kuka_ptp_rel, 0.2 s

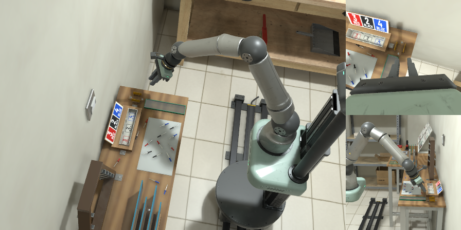R joints 23 31 0 100 44 33 -78, 634 -157 113, 49 20 -85, 36 -93 -2, 21. Torso joints 505. Camera 445 942 1659, 4 -52 -86, -98 -17 6

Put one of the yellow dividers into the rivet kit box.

PTP_REL {A1 3.75, A2 3.78, A3 9.41, A4 1.76, A5 12.86, A6 -15.67, A7 -5.52}
